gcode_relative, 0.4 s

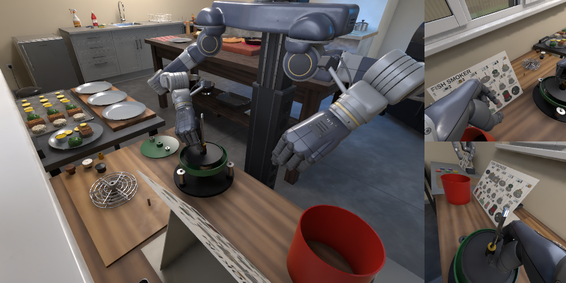R 343 33 140, -26 32 -91, 76 65 1, 12, tips 15 28 124, 15 66 126, 7 43 68, -10 42 60, -22 41 54. L 370 350 280, -8 -37 -93, -98 21 0, 9, tips 15 -30 124, 15 -64 126, 6 -44 74, -10 -40 66, -21 -39 60. Base. Camera 741 526 582, -56 -61 -56, -74 67 0

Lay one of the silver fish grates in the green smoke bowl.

T1 G91 G1 X14.1 Y-13.6 Z33.3 A0.0 B0.0 C-0.3 S19.8
T1 M100 (thumb) 0.4 -4.1 0.0
T1 M100 (index) 0.1 3.5 0.1
T1 M100 (middle) -0.9 0.8 2.5
T1 M100 (ring) 0.1 -2.9 4.7
T1 M100 (little) -0.3 -0.5 3.6
